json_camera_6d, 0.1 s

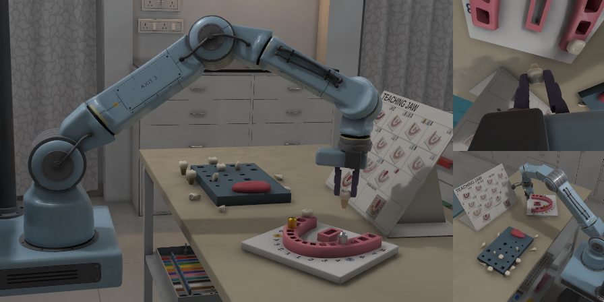R 265 85 1386, -4 97 22, -97 -9 23, 23. Base. Camera 494, 3 -97 -23
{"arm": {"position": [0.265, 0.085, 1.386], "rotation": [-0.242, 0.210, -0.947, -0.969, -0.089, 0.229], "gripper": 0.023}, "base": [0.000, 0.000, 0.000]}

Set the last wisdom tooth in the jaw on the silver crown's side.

{"arm": {"position": [0.282, 0.098, 1.338], "rotation": [-0.481, 0.181, -0.858, -0.876, -0.140, 0.461], "gripper": 0.017}, "base": [0.000, 0.000, 0.000]}
